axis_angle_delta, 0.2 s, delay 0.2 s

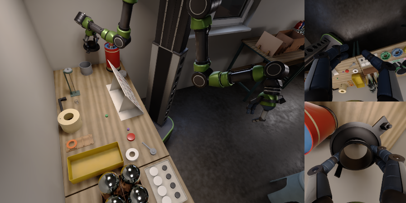R 109 -624 277, 4 -13 -99, 98 -18 6, 63, tips 0 -40 145, 12 40 147, -12 40 147. L 164 665 451, 0 0 -100, 82 57 0, 32, tips 0 25 145, 12 -24 146, -12 -24 146. Base. Camera 888 500 1041, -58 -33 -74, -59 80 11

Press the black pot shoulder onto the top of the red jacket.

right position: -7.8 4.8 7.2; rotation: 0.28 0.39 0.88 9.3; gripper: 4.8; thumb: 0.0 3.3 -1.0; index: 0.0 -2.9 -0.6; middle: 0.0 -2.9 -0.6
left rotation: -0.92 -0.38 -0.03 0.1; thumb: 0.0 0.0 0.0; index: 0.0 0.0 0.0; middle: 0.0 0.1 0.0
base: 0.0 0.0 0.0
